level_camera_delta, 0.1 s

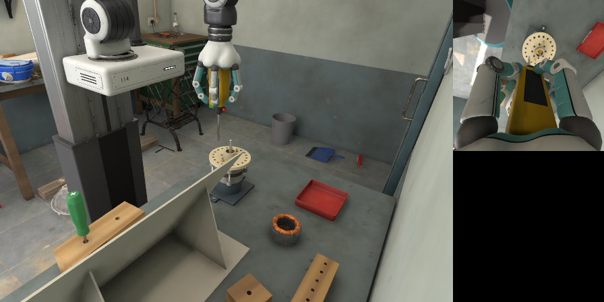R -11 263 743, 0 100 -1, 40 -1 -92, 39, tips 0 -30 146, 26 -8 145, 16 21 145, -15 22 145, -29 -9 146. Base. Camera 1408, 2 50 87, 100 -4 0

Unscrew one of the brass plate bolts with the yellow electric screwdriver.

R542508518501500499485t500528483i464510473m480472477r522474477l537515473 B500500500
